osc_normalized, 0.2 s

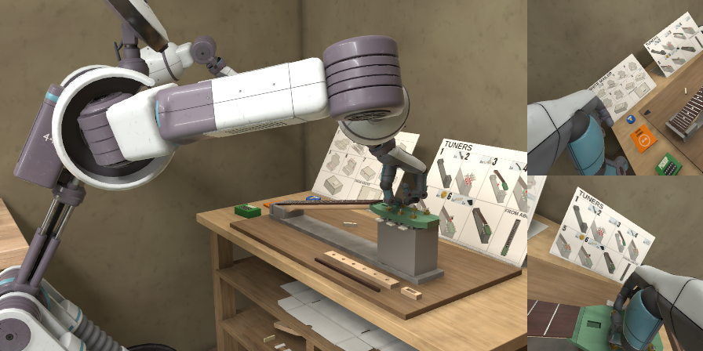R 756 -164 168, -1 0 -100, 99 -12 -1, 0, tips 24 44 133, 27 71 136, 9 54 91. L 562 517 351, 0 0 -100, -100 0 0, 42, tips 22 -16 147, 21 -101 148, 9 -55 93. Base. Camera -19 -1274 566, 33 92 -23, 94 -35 -4

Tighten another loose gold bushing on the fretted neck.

[-0.004, 0.001, 0.002, 0.001, 0.000, -0.133, 1.00, 0.006, 0.030, -0.017, 0.008, -0.032, -0.016, 0.000, 0.001, -0.010, 0.000, 0.000, 0.000, 0.000, 0.000, 0.000, 0.30, 0.000, 0.000, 0.000, 0.000, 0.000, 0.000, 0.000, 0.000, 0.000, 0.000, 0.000, 0.000]
